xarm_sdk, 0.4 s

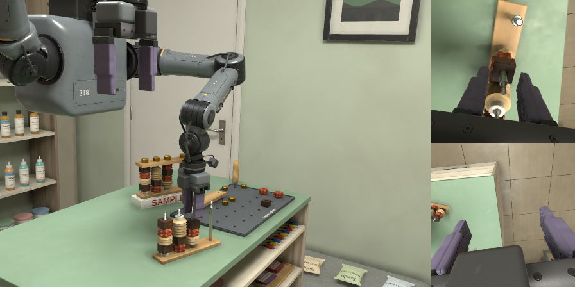R 511 -428 515, 0 0 -100, 0 -100 0, 94. L 389 37 122, 0 0 -100, 91 -41 0, 39. Base. Camera 926 -976 563, -41 89 -20, 90 43 4
right.set_servo_cartesian([510.6, -428.3, 515.1, -180.0, 0.0, 0.0])
right.set_gripper_position(850)
left.set_servo_cartesian([388.6, 37.1, 122.0, 179.8, -0.2, 65.6])
left.set_gripper_position(353)
base.move(0.0, 0.0, 0.0)

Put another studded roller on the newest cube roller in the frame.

right.set_servo_cartesian([510.6, -428.2, 515.0, -180.0, 0.0, 0.0])
left.set_servo_cartesian([395.6, 85.8, 175.3, 180.1, 0.2, 65.6])
left.set_gripper_position(462)
base.move(-0.1, -0.2, 0.0)
